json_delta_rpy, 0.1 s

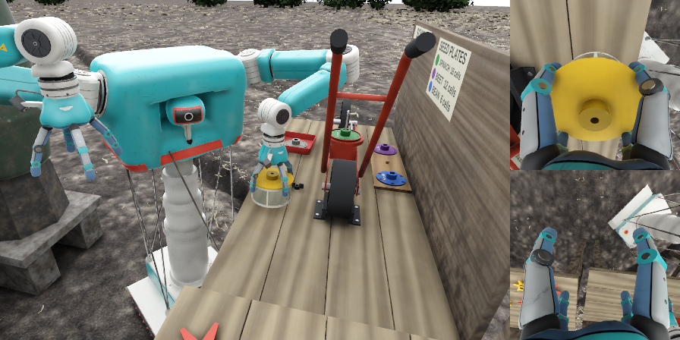R 318 -347 1017, 1 0 -100, 0 100 0, 126, tips 0 -73 123, 72 0 123, 0 72 123, -72 0 123. L 347 130 809, 0 0 -100, -13 -99 -1, 116, tips 0 66 124, 65 0 124, 0 -63 124, -63 0 124. Base. Camera 965 -440 1302, -68 56 -47, 63 78 1

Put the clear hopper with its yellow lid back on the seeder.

{"left": {"position": {"x": -2.2, "y": 13.8, "z": 18.2}, "grip": 0.80}}
